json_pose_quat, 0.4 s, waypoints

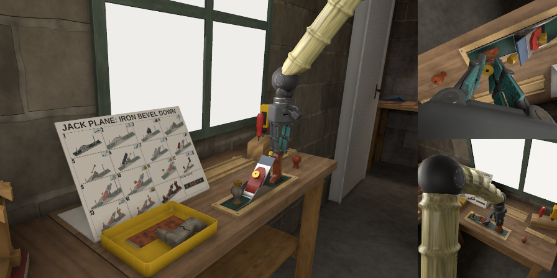R 706 -397 135, 0 0 -100, 93 37 0, 19. Base. Camera 773 658 426, 17 -95 -26, -98 -18 3
{"arm": {"position": [0.706, -0.397, 0.135], "rotation": [0.001, -0.559, -0.829, -0.002], "gripper": 0.019}, "base": [0.000, 0.000, 0.000]}

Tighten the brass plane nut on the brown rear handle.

{"arm": {"rotation": [0.000, -0.867, -0.498, 0.003], "gripper": 0.009}}
